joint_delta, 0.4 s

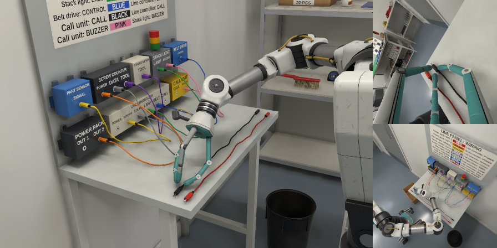R joints 90 47 -105 106 -55 38 -64, 475 73 29, -9 76 -64, 8 -64 -77, 18, tips 0 -15 200, 13 8 199, -13 8 200. Torso joints 245. Base. Camera -56 759 584, 54 -73 -41, -81 -58 -4

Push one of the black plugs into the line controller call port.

R479489498490493490488501t500500500i500500500m500500500 B500500500
